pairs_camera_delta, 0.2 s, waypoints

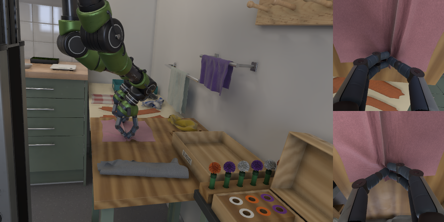R -172 102 1149, -7 95 29, 96 -1 27, 0, tips 0 -6 143, 12 5 145, -12 6 145. L -226 42 1337, -7 95 29, -96 2 -27, 0, tips 0 5 143, 12 -6 145, -12 -6 145. Camera 455, 10 -95 -28

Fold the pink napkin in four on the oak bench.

R: position x=+9 y=-29 z=-11 rotation rx=+1.0 ry=+1.7 rz=-5.3 thumb thumb_x=+0 thumb_y=+9 thumb_z=-5 index index_x=+0 index_y=-7 index_z=-3 middle middle_x=+0 middle_y=-7 middle_z=-3 | L: position x=+10 y=-29 z=-10 rotation rx=+1.1 ry=+1.6 rz=-5.1 thumb thumb_x=+0 thumb_y=-10 thumb_z=-5 index index_x=+0 index_y=+9 index_z=-4 middle middle_x=+0 middle_y=+9 middle_z=-3
